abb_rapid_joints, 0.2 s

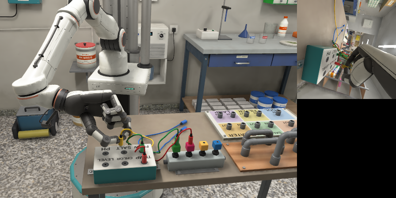R joints 7 52 71 -77 -105 19, 756 176 124, 55 71 -45, -77 64 6, 0, tips 25 53 154, 26 79 156, 9 64 88, -14 61 79, -31 60 72. Torso joints 527. Base. Camera 1348 288 547, -90 -7 -43, -9 100 3
MoveAbsJ [7.2,51.7,71.2,-77.0,-105.2,18.9], vmax, fine, tool0;
g_MoveTo 0.0;
Set_thumb [24.6,52.8,153.8];
Set_index [26.0,79.2,155.9];
Set_middle [9.0,63.9,88.3];
Set_ring [-14.5,61.4,79.1];
Set_little [-31.4,59.7,71.9];
Set_torso [526.6];
Set_base [0.0,0.0,0.0];

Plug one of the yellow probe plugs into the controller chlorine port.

MoveAbsJ [7.0,56.0,69.4,-71.4,-106.5,12.6], vmax, fine, tool0;
Set_thumb [26.7,70.7,144.7];
Set_index [29.0,62.7,146.9];
Set_middle [9.0,63.2,88.4];
Set_ring [-14.9,61.6,78.6];
Set_little [-30.7,59.3,72.2];
